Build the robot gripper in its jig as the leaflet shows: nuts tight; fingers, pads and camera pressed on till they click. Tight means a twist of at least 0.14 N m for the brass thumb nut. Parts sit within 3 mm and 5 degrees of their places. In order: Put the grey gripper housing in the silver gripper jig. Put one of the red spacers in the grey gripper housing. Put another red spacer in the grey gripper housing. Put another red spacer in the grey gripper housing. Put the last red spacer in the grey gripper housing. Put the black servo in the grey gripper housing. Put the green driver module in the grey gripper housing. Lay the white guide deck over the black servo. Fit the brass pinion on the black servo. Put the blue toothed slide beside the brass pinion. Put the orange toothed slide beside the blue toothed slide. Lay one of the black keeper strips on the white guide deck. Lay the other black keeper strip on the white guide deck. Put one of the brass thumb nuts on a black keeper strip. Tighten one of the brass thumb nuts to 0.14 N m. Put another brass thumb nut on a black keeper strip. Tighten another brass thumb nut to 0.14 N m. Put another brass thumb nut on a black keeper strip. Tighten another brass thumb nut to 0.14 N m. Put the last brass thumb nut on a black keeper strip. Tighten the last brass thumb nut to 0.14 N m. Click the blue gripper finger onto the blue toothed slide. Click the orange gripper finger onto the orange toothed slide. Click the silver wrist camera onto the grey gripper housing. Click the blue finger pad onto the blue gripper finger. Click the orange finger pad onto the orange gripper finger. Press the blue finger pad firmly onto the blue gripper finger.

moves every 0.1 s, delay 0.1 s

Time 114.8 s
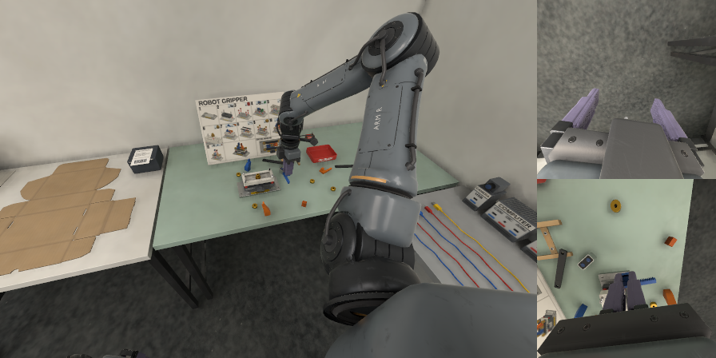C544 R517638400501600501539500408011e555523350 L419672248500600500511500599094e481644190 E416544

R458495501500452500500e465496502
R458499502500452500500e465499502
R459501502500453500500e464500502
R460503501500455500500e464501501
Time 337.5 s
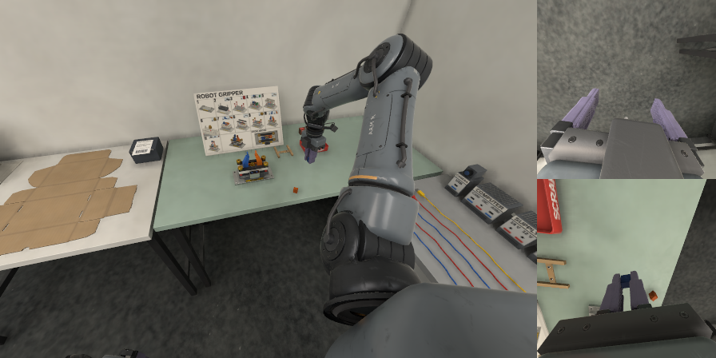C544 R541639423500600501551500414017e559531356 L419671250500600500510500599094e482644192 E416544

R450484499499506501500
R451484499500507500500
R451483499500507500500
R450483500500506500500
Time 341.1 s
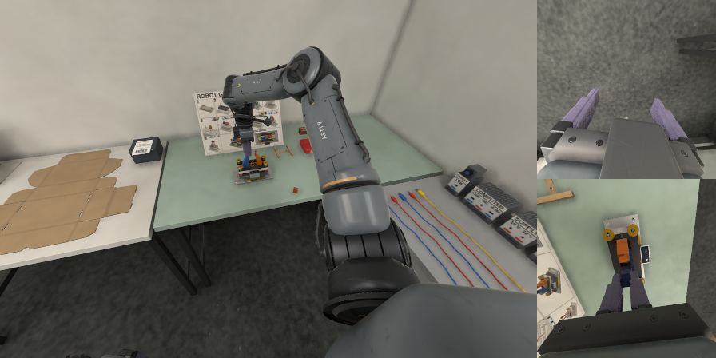C544 R477630423500600500525500403018e522537363 L419671250500600500510500599094e482643192 E416544

hold
R501504499
R501506498
R501508498
R501508498
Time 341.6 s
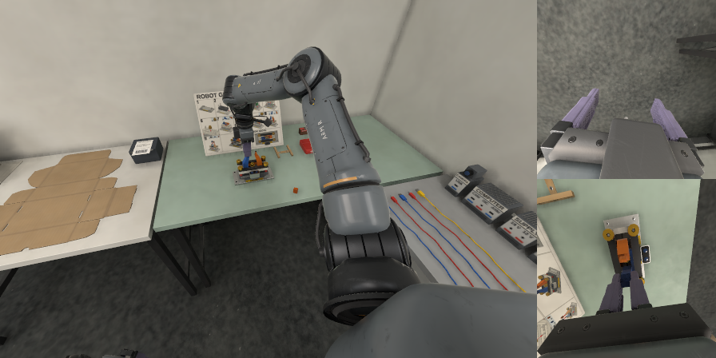C544 R477630422500600500525500403018e522537362 L419671250500600500510500599094e482644192 E416544

R501509497
R501508498
R501506499
R501503499
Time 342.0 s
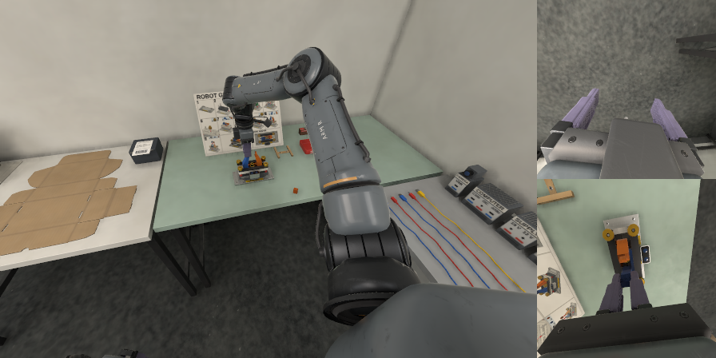C544 R477630422500600500525500403018e522537362 L419671250500600500510500599094e482644192 E416544

R501501499
R500500500
R500499500
hold
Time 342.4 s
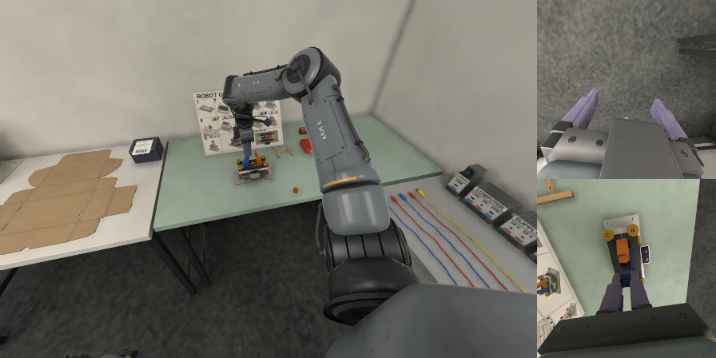C544 R476629424500600500525500403018e521536364 L418670252500600500510500599094e481643194 E416544

hold
hold
hold
R500500500500500500511
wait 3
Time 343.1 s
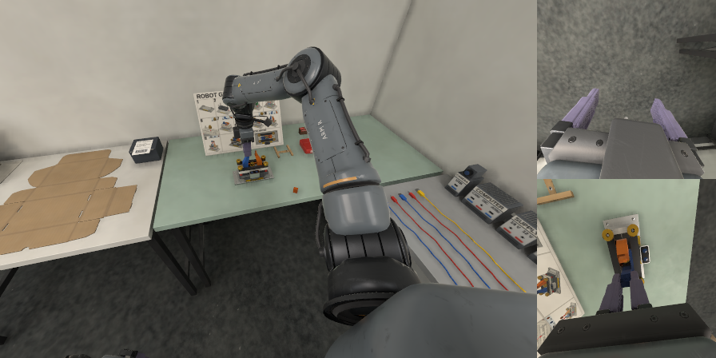C544 R476629424500600500525500403018e521536364 L418670252500600500510500599094e481643194 E416544

hold
hold
R500493500
R501481500
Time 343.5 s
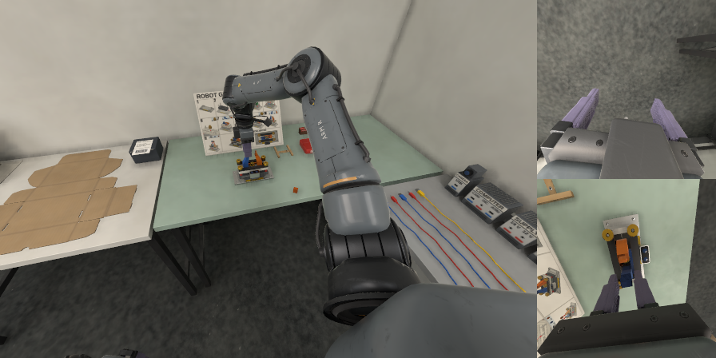C544 R477629424500600500525500403029e521536364 L418670252500600500510500599094e481643194 E416544

R509474496500503500500
R522475489500507500500
R534487484500511499500
R541505480500513499500e546494497
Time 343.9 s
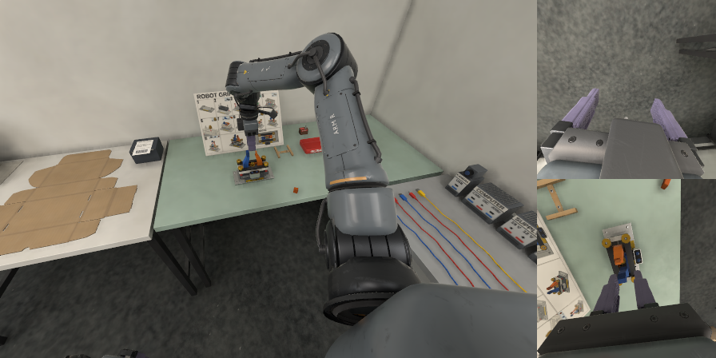C544 R484619419500600500518500402029e528531360 L419670250500600500510500599094e482644192 E416544

R542518478500513500500e549499497
R541524478499513500500
R540526479499514500500
R540527480500514500500
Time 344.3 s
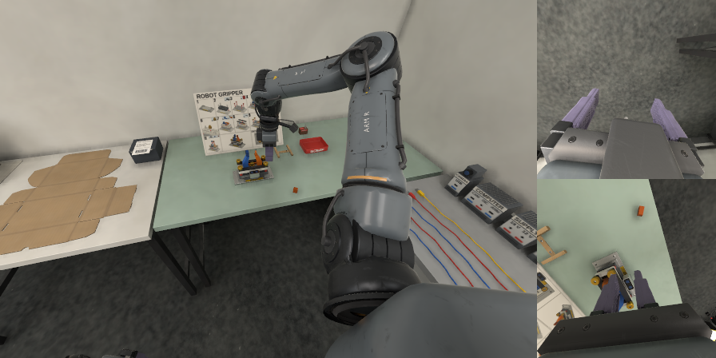C544 R502627410500600500497500400029e549530359 L419671250500600500510500599094e482643192 E416544

R540527480500513500500
R540527480500513500500
R536527482500512500500
R529527485500509500500
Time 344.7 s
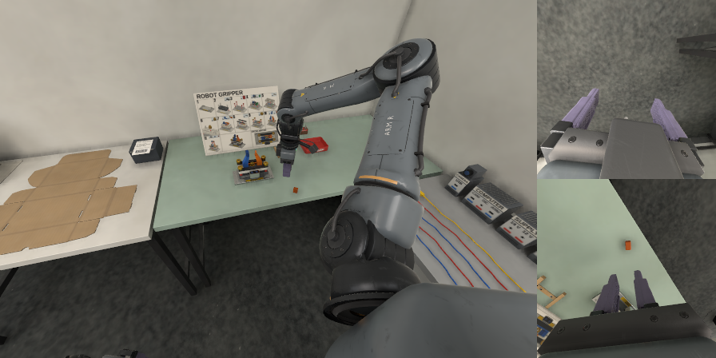C544 R519639403500600500477500403029e565531357 L419670252500600500510500599094e482643194 E416544

R520525490500506500500
R511521495500504500500
R504514498
R501506499
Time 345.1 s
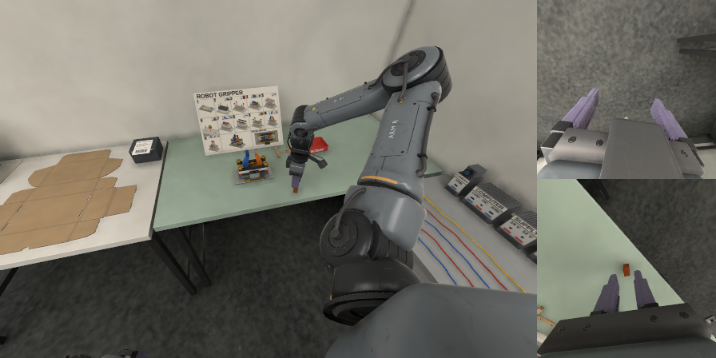C544 R527649399500600500468500405029e570534356 L418670252500600500510500599094e481643194 E416544

hold
hold
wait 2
R500508500499501500500
R500516500499502500500
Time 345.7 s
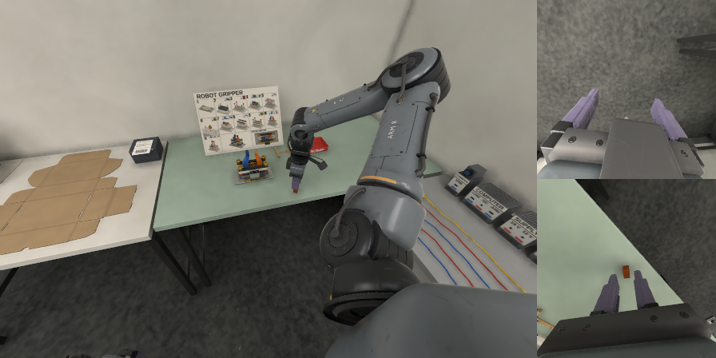C544 R527650399500600501468501405029e570535356 L418670252500600500510500599094e481643194 E416544

R500517500500502500500
R501515500
R500508500
R500502500
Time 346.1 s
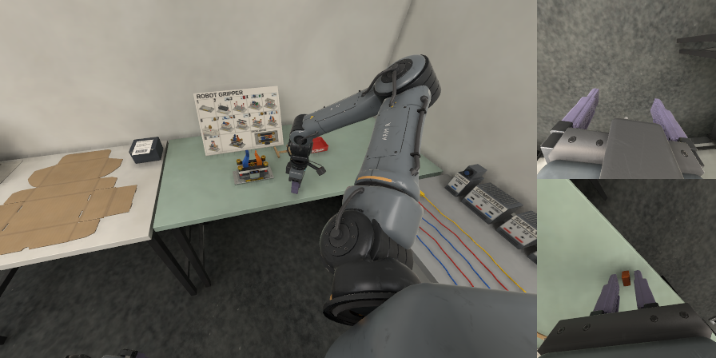C544 R527657399500600500466500406029e569538359 L418670252500600500510500599094e482643194 E416544

hold
hold
hold
R500500500500500500472
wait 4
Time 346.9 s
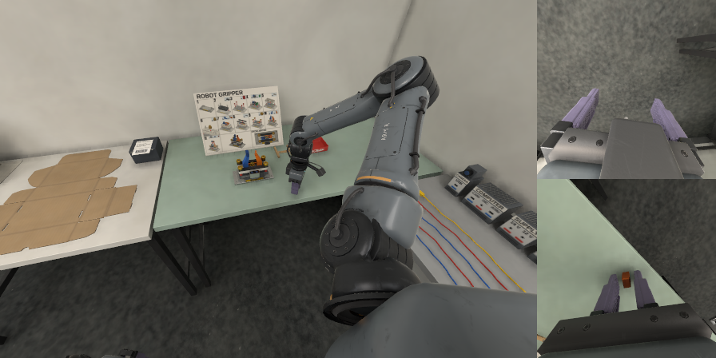C544 R527658399500600500466500406022e569539359 L418670252500600500510500599094e481643194 E416544

hold
R498495501500498500500
R495486503500493500500
R489477508500483500500
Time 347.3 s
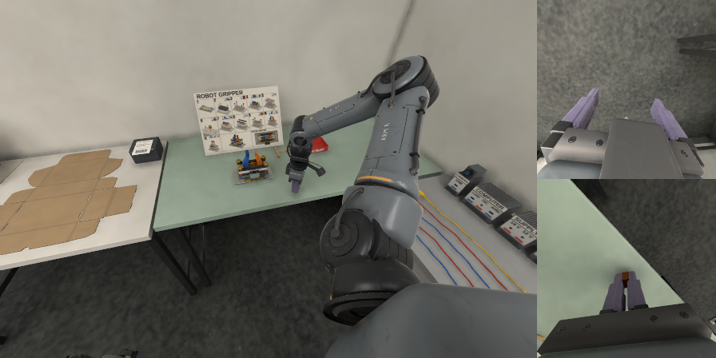C544 R527657399500600500467500405011e569538359 L419670252500600500510500599094e481643194 E416544

R480471514500471500500
R474469518500462499500
R470471520500456500500
R468472520500454500500
